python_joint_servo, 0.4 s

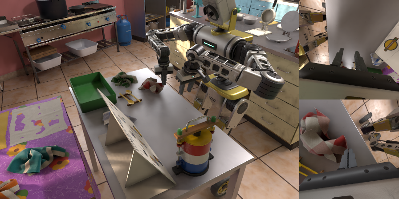R joints 63 60 -80 140 71 -92 10, 278 -190 54, 0 0 -100, -93 37 0, 2. L joints 93 56 -78 121 105 -88 -23, 363 153 205, 0 -26 -97, 100 -1 0, 35. Torso joints 429. Base. Camera 904 879 757, -36 -75 -56, -89 46 -4
right.servo_j([1.104, 1.039, -1.390, 2.437, 1.248, -1.600, 0.178])
right.gripper.move(0.002)
left.servo_j([1.626, 0.973, -1.364, 2.120, 1.831, -1.529, -0.407])
left.gripper.move(0.035)
torso.move(0.429)
base.move(0.000, 0.000, 0.000)

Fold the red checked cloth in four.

right.servo_j([1.249, 1.014, -1.253, 2.438, 1.497, -1.717, 0.200])
right.gripper.move(0.001)
